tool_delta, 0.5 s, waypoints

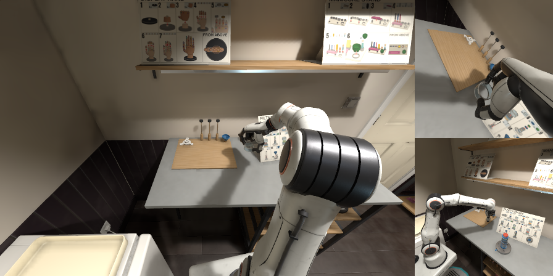R 240 505 623, -1 100 2, -57 -2 82, 31, tips 22 31 160, 23 102 160, 9 64 89, -15 61 80, -31 60 72. Base. Camera 1553, 0 57 82, 100 0 0

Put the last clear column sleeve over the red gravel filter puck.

R389340459501500516485t501506499i501494498m500499500r500500500l501500500 B500500500
